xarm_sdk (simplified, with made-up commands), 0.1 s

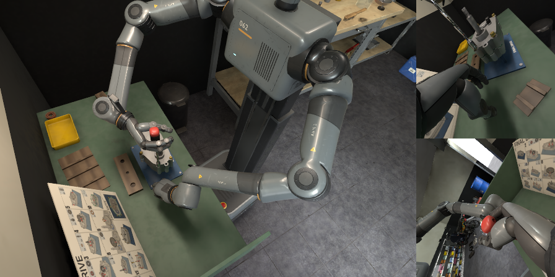R 454 -7 1144, -85 53 2, 49 81 -32, 13, tips 17 32 124, 25 61 125, 6 63 125, -14 63 121. L 514 71 879, 0 0 -100, -22 97 0, 58, tips 16 -9 124, 27 -84 125, 6 -84 125, -13 -40 67. Base. Camera 698 393 1807, -42 -39 -82, -77 62 10
right.set_servo_cartesian([453.6, -6.8, 1144.4, -87.2, -71.3, 55.5])
right.set_gripper_position(115)
right.move_thumb(16.6, 32.3, 124.0)
right.move_index(24.8, 61.1, 125.1)
right.move_middle(5.6, 62.5, 125.1)
right.move_ring(-14.0, 62.7, 121.1)
left.set_servo_cartesian([514.1, 70.7, 879.4, -180.0, 0.0, -167.0])
left.set_gripper_position(511)
left.move_thumb(16.5, -9.4, 123.5)
left.move_index(26.9, -83.5, 124.9)
left.move_middle(5.6, -83.6, 124.7)
left.move_ring(-13.1, -40.3, 66.9)
base.move(0.0, 0.0, 0.0)

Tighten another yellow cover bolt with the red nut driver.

right.set_servo_cartesian([451.4, -8.6, 1144.1, -88.3, -69.2, 60.1])
right.set_gripper_position(24)
right.move_thumb(16.6, 38.3, 124.0)
right.move_index(23.8, 54.2, 125.1)
right.move_middle(5.6, 56.5, 125.1)
right.move_ring(-14.0, 57.7, 121.1)
left.set_servo_cartesian([513.6, 70.8, 879.7, -180.0, 0.0, -167.0])
left.set_gripper_position(515)
left.move_thumb(16.5, -9.1, 123.5)
left.move_index(27.4, -83.7, 124.9)
left.move_middle(5.6, -83.8, 124.7)
left.move_ring(-13.2, -40.3, 67.0)
base.move(-0.1, 0.0, 0.0)
